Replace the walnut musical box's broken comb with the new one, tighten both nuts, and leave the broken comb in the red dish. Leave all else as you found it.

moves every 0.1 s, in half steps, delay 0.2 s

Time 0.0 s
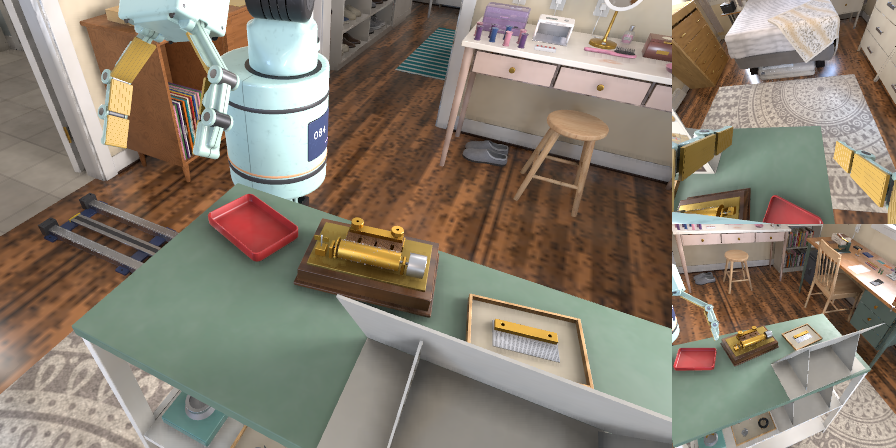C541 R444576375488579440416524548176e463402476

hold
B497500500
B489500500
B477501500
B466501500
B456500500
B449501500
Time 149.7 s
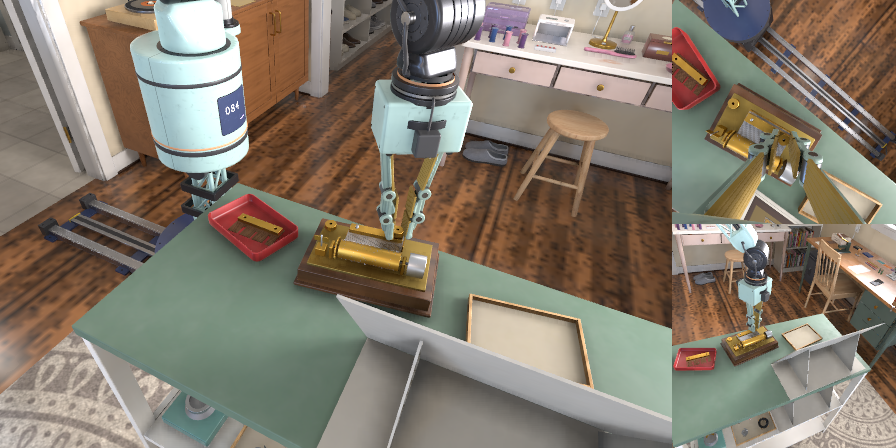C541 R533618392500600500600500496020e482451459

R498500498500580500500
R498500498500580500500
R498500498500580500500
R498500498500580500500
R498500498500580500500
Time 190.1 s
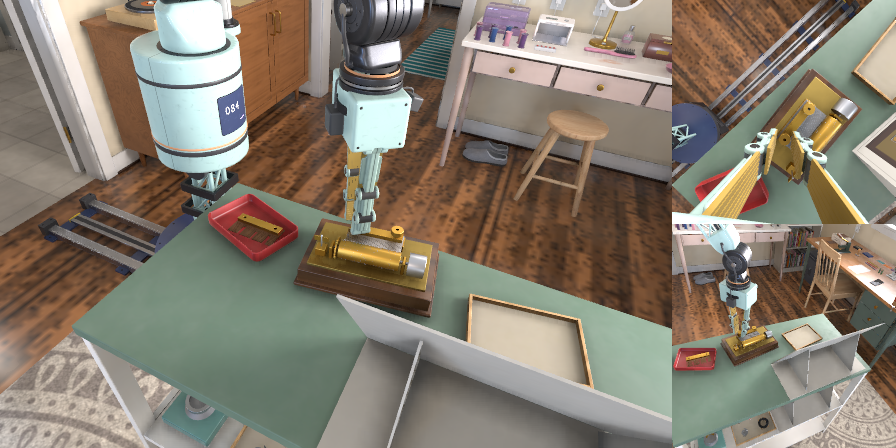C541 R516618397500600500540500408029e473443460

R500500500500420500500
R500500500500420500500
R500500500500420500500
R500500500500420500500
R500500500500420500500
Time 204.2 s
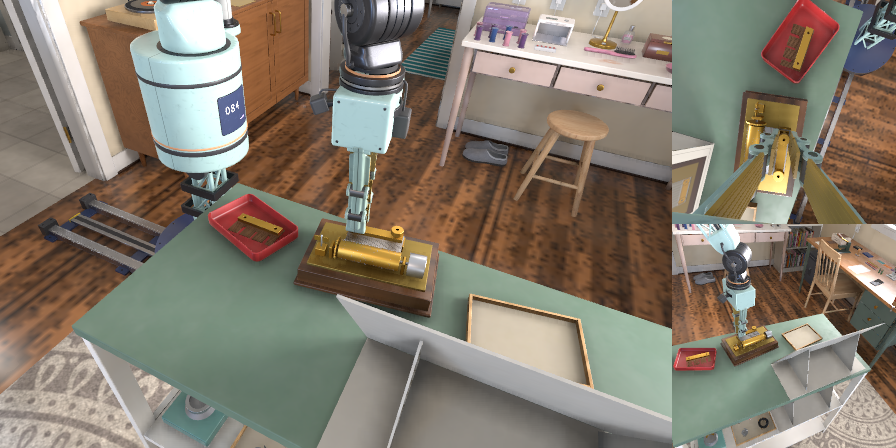C541 R516618397500600500541500591019e473443460

R498500502502582500500
R498500502502578500500
R498500502500558500500
R500500500500484500500
hold
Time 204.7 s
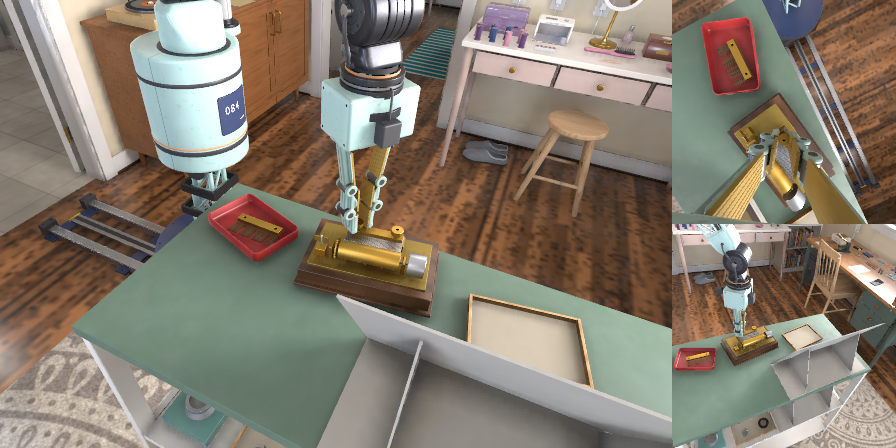C541 R516618397500600499593500536019e473443460

hold
hold
hold
R500500500500526500500
R500500500500552500500
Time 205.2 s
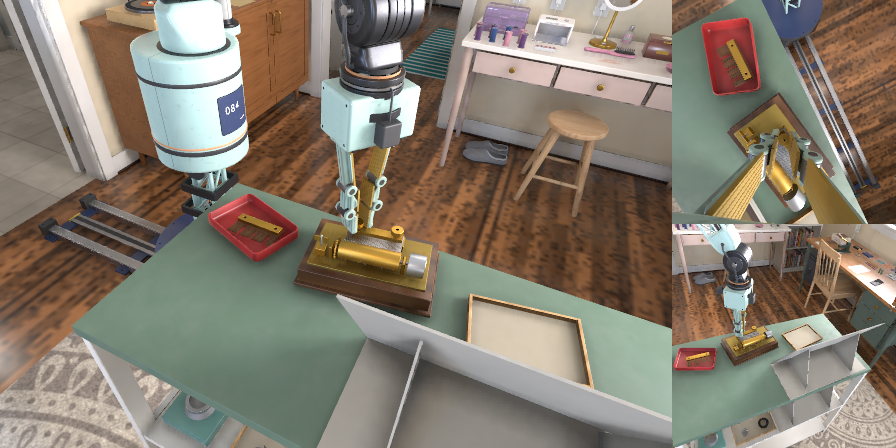C541 R516618397500600500586500550019e473444460

R500500500500562500500
R500500500500562500500
R500500500500562500500
R500500500500562500500
R500500500500562500500
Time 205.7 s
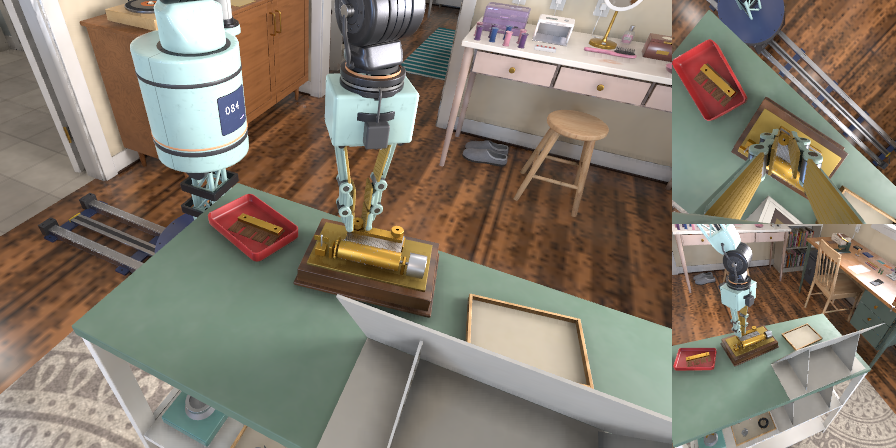C541 R516618397500600500600500505019e473444460

R500500500500564500500
R500500500500564500500
R500500500500562500500
R500500500500562500500
R500500500500558500500
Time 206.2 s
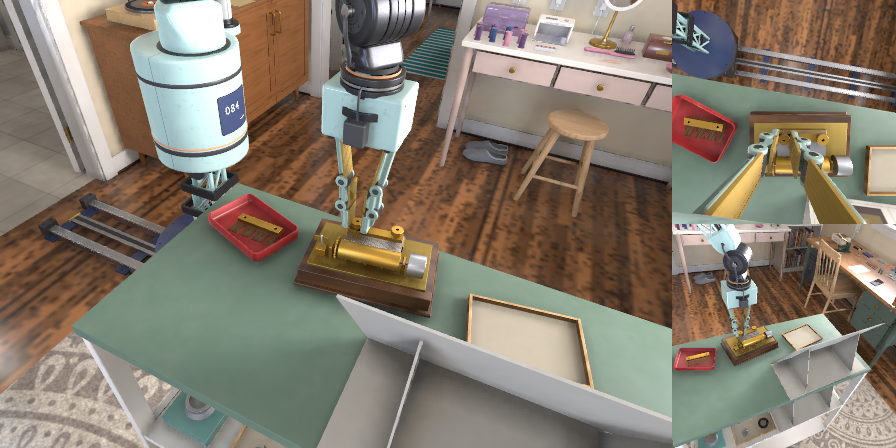C541 R516618397500600500586500450021e473444460

R500500500500534500500
R500498500500512500500
hold
hold
hold
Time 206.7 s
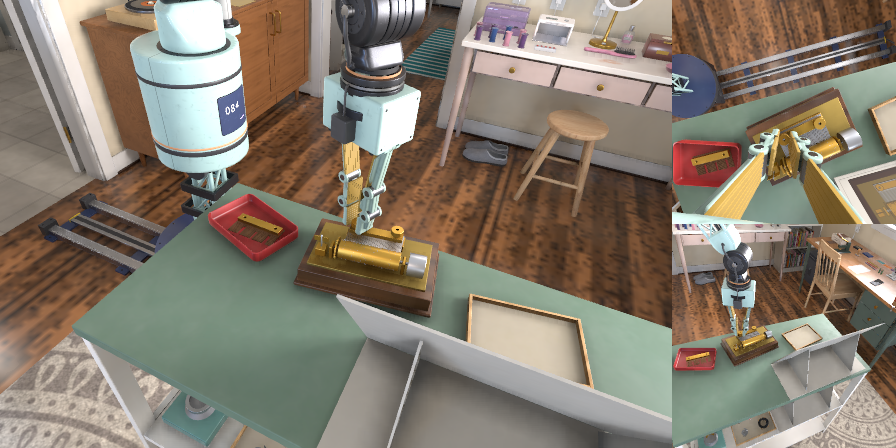C541 R516618397500600500566500425020e473444460

hold
hold
hold
hold
R500496500500502500512
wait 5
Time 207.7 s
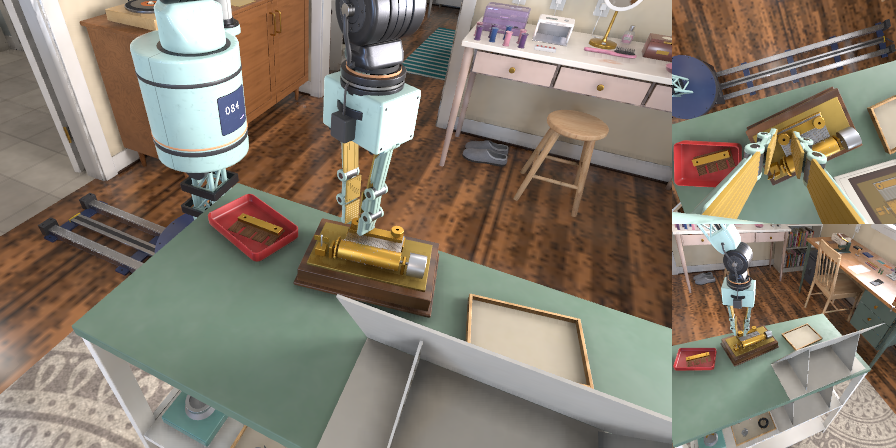C541 R516618397500600500565500424032e473443460

R500490500
R500472500
R500458502496500498538
R500458502492500495500
R500466500489500493500
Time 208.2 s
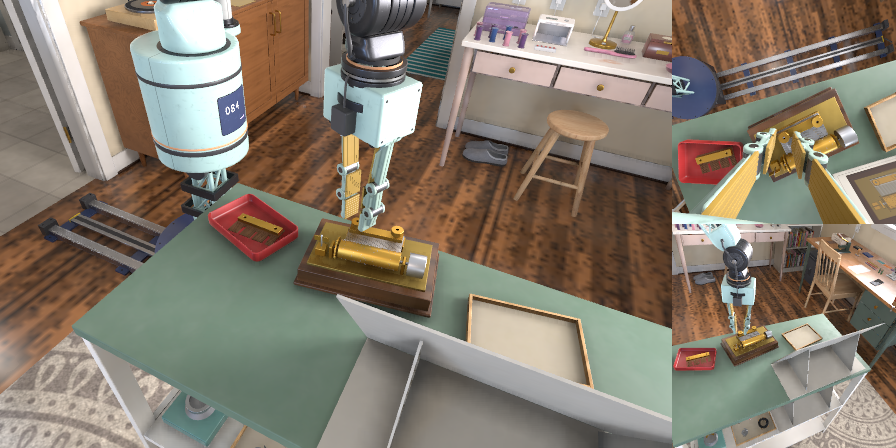C541 R516613397501600499565499424032e471440463

R500476496483500488500
R500480500477500486500
R500478500476500483500
R500474500476500483500
R500474498478500484500
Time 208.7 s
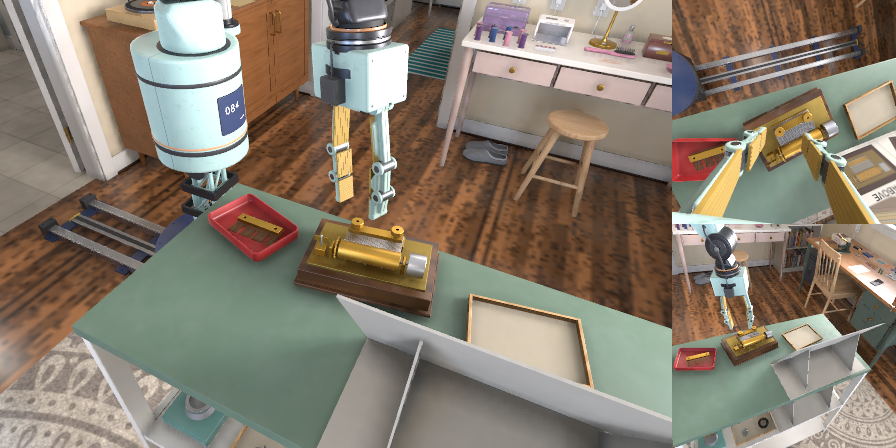C541 R516605397512598482564479426070e465430472

R500474500477498486500
R500476500477500486500
R502476500478500484500
R500476500477500486500
R500476498477500486500
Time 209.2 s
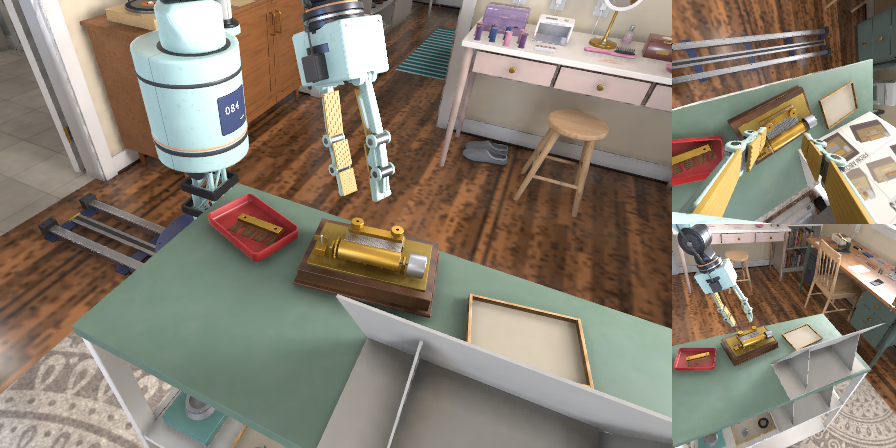C541 R516598397527588460559452434070e460423480

R500476500479500486500
R500476500479500486500
R500478498479500486500
R502476498479500486500
R500476498479500486500
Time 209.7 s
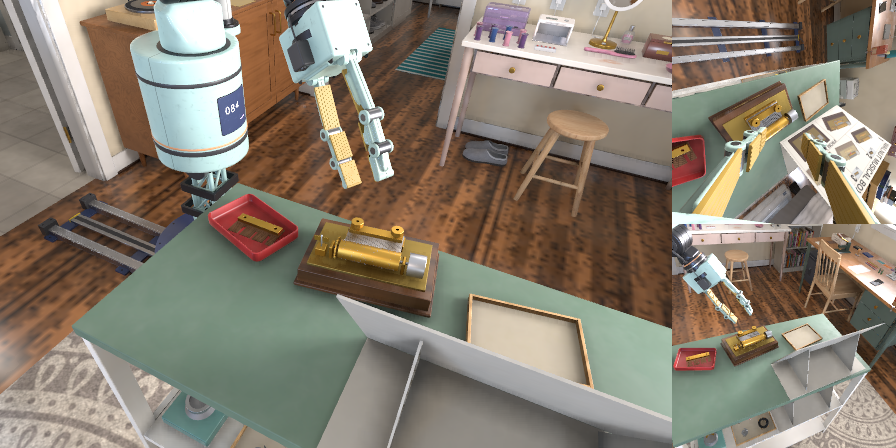C541 R516591396537574444551433445070e458421483

R500476500479498486500
R500478500479500488500
R500484500483500490500
R502488500487500493500
R500494498493500493500
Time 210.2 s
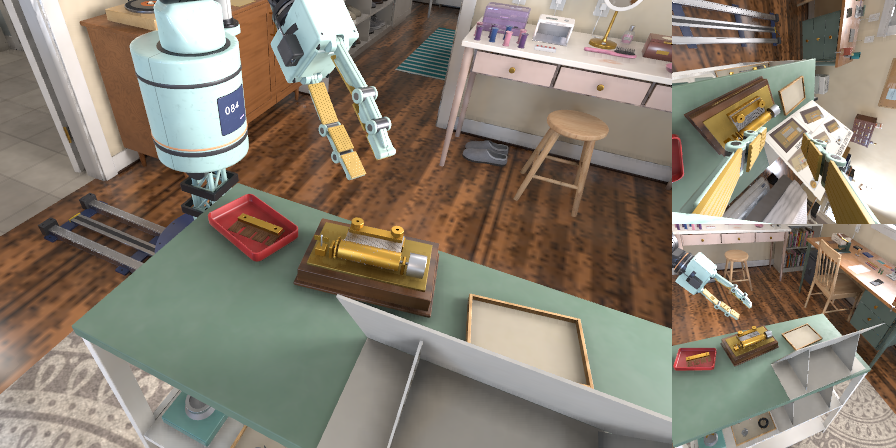C541 R517585397544561434544421457070e459422482

hold
R500500500498500500500
hold
hold
hold
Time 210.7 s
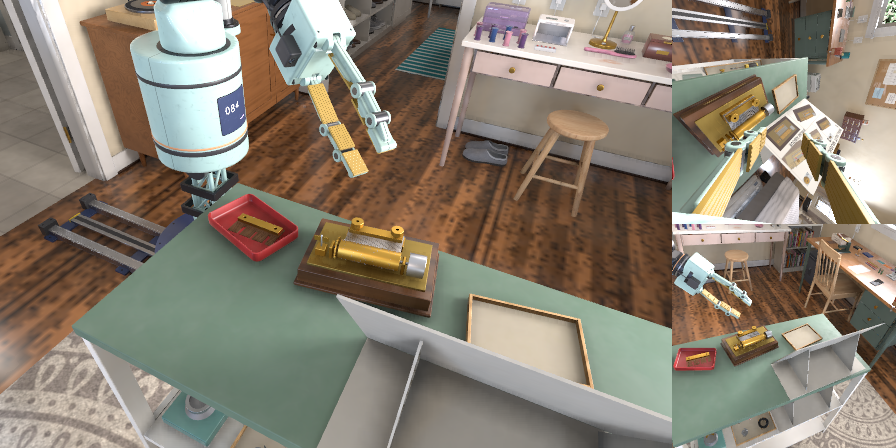C541 R517585396546557432542418460070e460423481

hold
hold
hold
hold
hold
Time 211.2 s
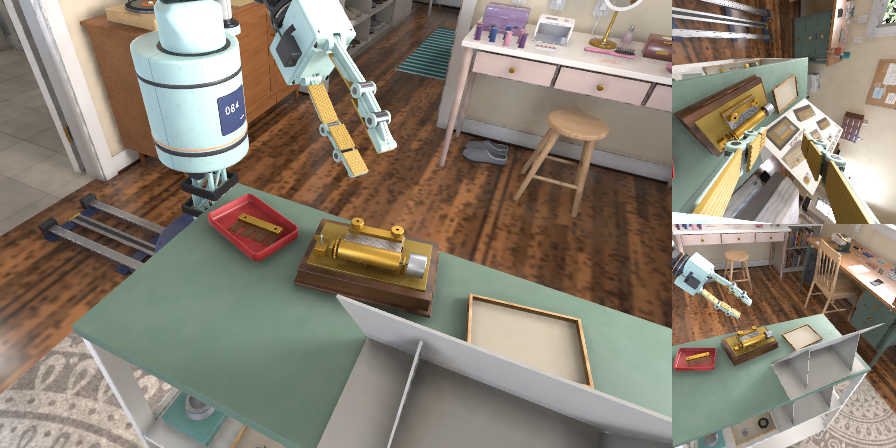C541 R517585396546557432542418460070e460423481

hold
hold
hold
hold
hold
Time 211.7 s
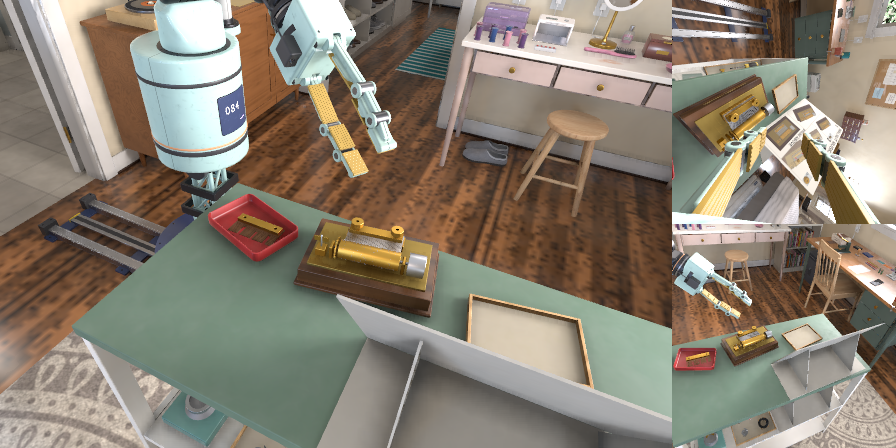C541 R517585396546557432542418460070e460423480

done
